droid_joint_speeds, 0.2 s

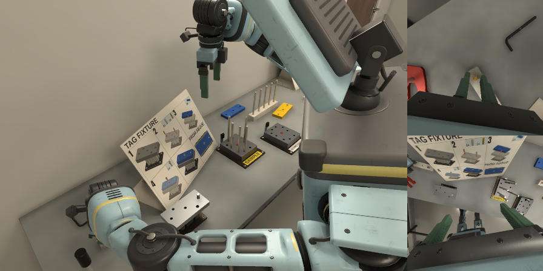R joints 121 35 -71 101 -68 115 -107, 399 -167 423, 0 0 -100, 0 -100 0, 110. L joints 91 18 -99 54 74 -66 59, 647 196 37, 25 9 -96, 30 -95 -1, 24. Torso joints 498. Base. Camera 174 525 787, 27 -74 -61, -95 -33 -3

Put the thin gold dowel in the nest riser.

[0.00, 0.00, 0.00, 0.00, 0.00, 0.00, 0.00, 0.00, 0.00, 0.00, 0.00, 0.00, 0.00, -0.01, 0.02, 0.99, 0.000, 0.000, 0.000, 0.00]
